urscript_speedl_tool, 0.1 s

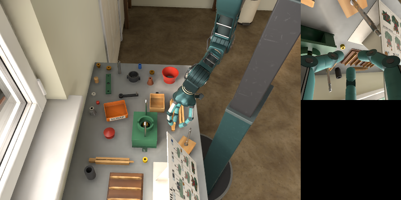R 131 861 583, -24 85 -46, 4 -46 -88, 30, tips 0 -23 152, 20 12 153, -20 12 153. Base. Camera 1042, 2 78 63, 100 -3 0

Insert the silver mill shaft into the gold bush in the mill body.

speedl(in_tool([0.027, 0.023, -0.011, -0.16, -0.20, 1.21]), a=5)
rq_move(203)
set_thumb([0.000, 0.000, 0.000])
set_index([0.000, 0.000, 0.000])
set_middle([0.000, 0.000, 0.000])
set_base([0.000, 0.000, 0.00])
